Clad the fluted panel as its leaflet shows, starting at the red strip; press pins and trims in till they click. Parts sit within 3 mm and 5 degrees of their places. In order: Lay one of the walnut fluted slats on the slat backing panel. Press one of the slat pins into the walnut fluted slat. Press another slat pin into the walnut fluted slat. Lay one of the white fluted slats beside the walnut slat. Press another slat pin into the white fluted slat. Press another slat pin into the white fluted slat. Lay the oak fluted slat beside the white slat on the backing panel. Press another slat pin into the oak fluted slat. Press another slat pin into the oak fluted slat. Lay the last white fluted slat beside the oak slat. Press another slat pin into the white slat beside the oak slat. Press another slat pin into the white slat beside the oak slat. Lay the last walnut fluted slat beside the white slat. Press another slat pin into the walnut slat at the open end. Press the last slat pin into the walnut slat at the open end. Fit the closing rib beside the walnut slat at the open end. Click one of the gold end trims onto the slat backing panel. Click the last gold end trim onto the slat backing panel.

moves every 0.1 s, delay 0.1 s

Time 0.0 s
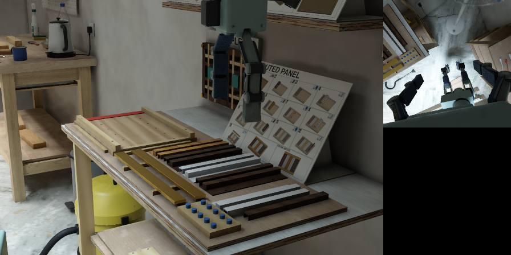C517 R514556444500600500525500403138e430493422

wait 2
B501503501
B502505502
B502508502
B503510502
B504513503
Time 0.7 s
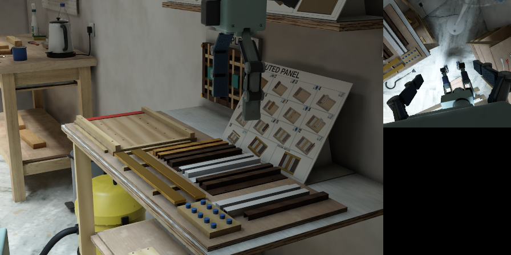C517 R514556447500600500526500403138e430493424

B505516505
B505518505
B506520506
B506522506
B507524507
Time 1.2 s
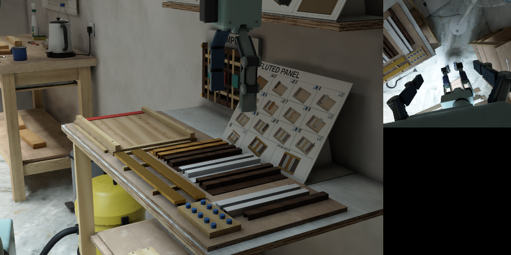C517 R514556461500600500528500404138e430493437

B508527507
B509529508
B509530508
B509531509
B509534510
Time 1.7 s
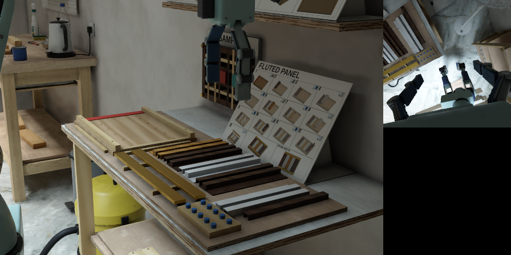C517 R513556481500600500531500405138e430493454

B510535510
B511536510
B511537510
B511538511
B511539511
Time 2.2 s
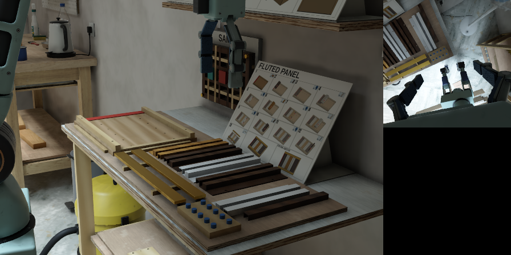C517 R511556503500600500534500406138e429493471

B511539511
B512540511
B512541511
B512540511
B512541511
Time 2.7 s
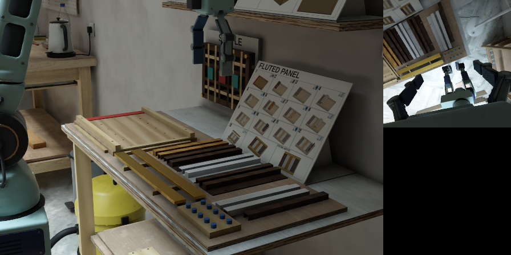C517 R507556533500600500538500408138e426493499

B512541511
B511540511
B511539511
B511539511
B511537511
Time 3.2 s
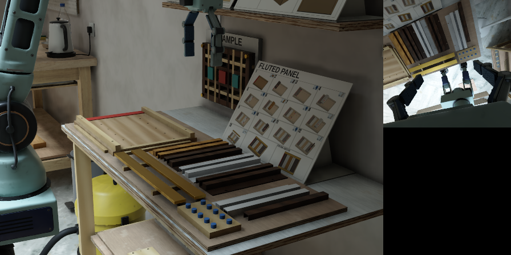C517 R503556560500600500542500409138e423493523

B511536510
B511535510
B510534509
B509533509
B509531509
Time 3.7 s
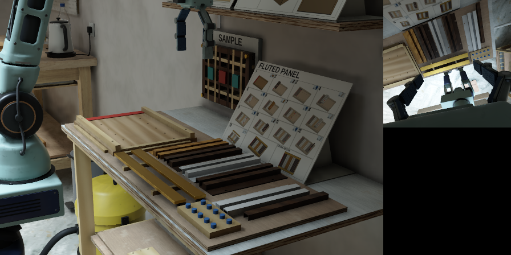C517 R498556581500600500545500411138e421493540

B508529509
B508527507
B507525506
B507523506
B506521506
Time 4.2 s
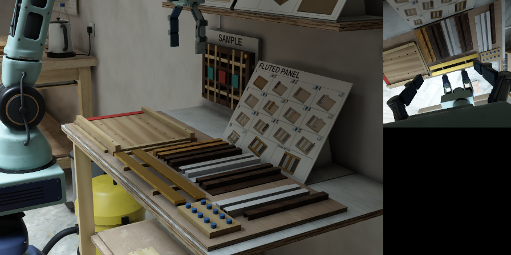C517 R493556601500600500548500412138e417493559

B506519506
B505517505
B504514504
B503511503
B503509503
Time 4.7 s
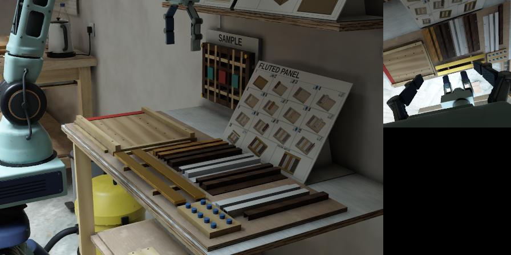C517 R491556611500600500549500413138e415493567

B502506502
B501503501
hold
hold
hold
R502507500500500500460
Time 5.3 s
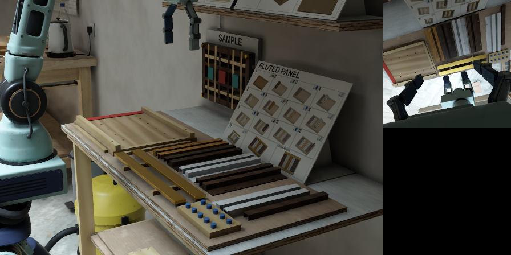C517 R490556613500600500550500413138e414493570

R504516501500500500460
R507531502500500500460
R510542503500500500460
R512548503500500500460
R513551502500500500460
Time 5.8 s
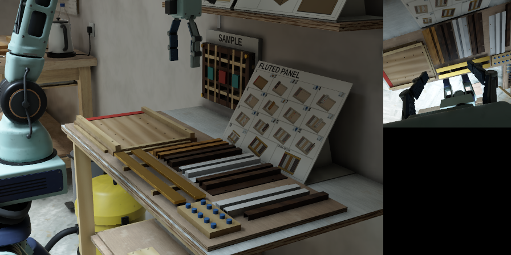C517 R494571614500600500550500413099e418494572

R512551502500500500468
R512550503
R511550503
R511551502
R510551502
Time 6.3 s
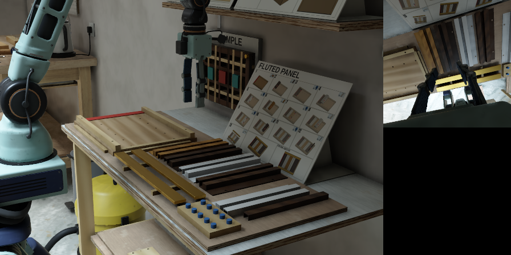C517 R500599616499600500550500413060e430499577

R509550502
R507544502
R505537501
R502524501
R500515500
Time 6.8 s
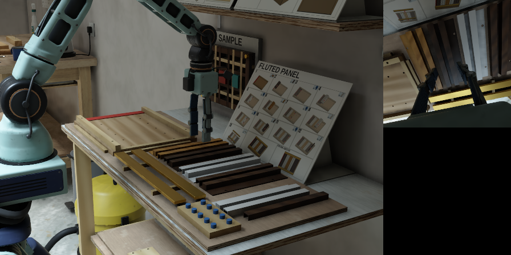C517 R504621616499600500550500413060e438505581

R500507500
R500503500
hold
hold
hold
R500507501
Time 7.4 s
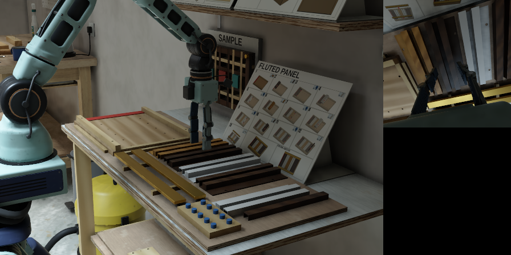C517 R504625616500600500550500413060e440506582

R500514501500501499500
R500518501
R500517501
R499513500501500500500
R500508500
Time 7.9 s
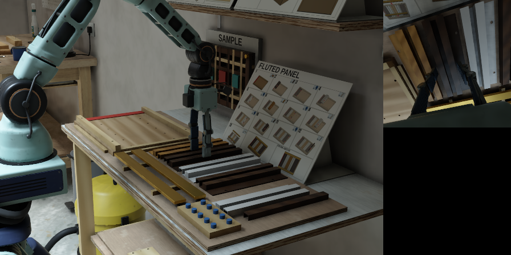C517 R504633617500600500549500413060e443508584

R500503500
hold
hold
R500500500500500500480
hold
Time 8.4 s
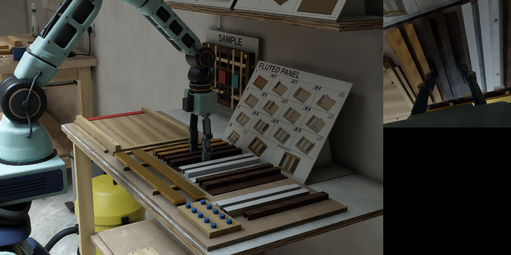C517 R504634617501600501549501413060e443509584

hold
hold
hold
hold
hold
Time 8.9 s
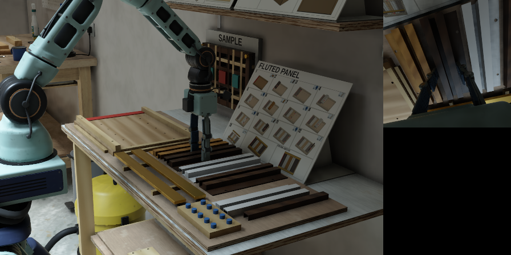C517 R504634617500600501549501413053e444509584

hold
R500494500
R500489500
R500482500
R499479501
R492476510
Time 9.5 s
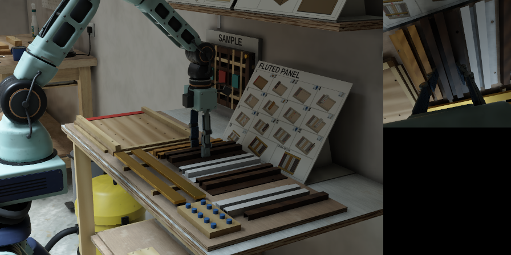C517 R504628617501600501549501413053e440506582

R482476522
R473483533
R467492539
R465498542500500500500
R464499543
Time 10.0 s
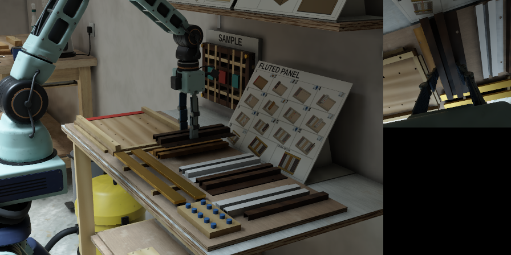C517 R491620632501600501549500413053e432503587

R465500542501500499500
R465500542
R464500543
R465500542
R465500542501500499500
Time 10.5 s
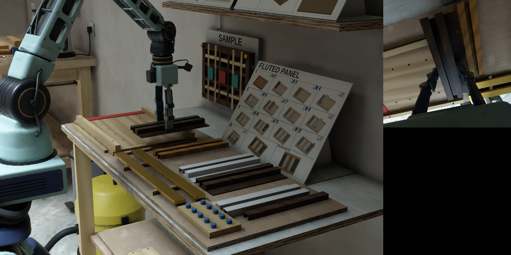C517 R474620653502600501549500413053e427504594

R464499543
R465500542
R465500542501499500500
R465500542501499499500
R465499542
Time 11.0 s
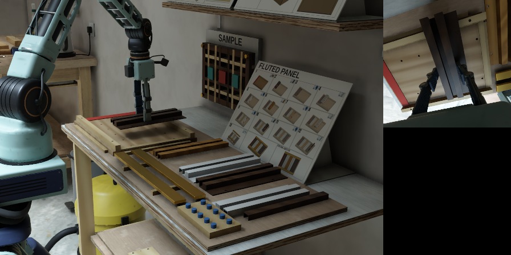C517 R453620678503600502549500413053e420509608

R464499543
R464500542501500499500
R464500542
R466501541
R470502537
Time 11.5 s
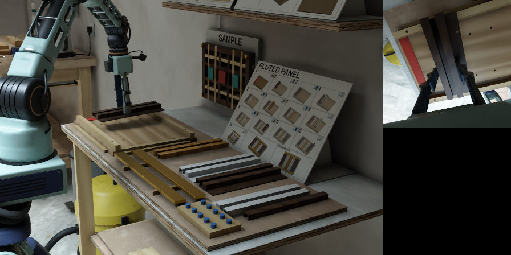C517 R434620701505600502549500413053e413518622

R474503531
R482503521
R490504512
R497503505
hold
